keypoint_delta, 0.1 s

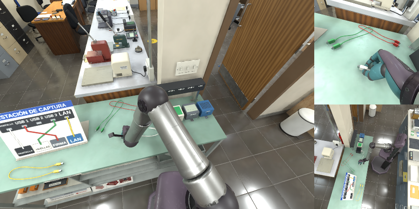R -237 818 395, -41 91 -1, -3 0 100, 0, tips 15 38 124, 16 58 125, 7 44 67, -10 40 59, -21 40 54. Base. Camera 1684, 0 77 64, 100 0 0

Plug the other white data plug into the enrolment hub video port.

R501497500499500496499500505t503525489i505475488m500500498r500501497l500500499
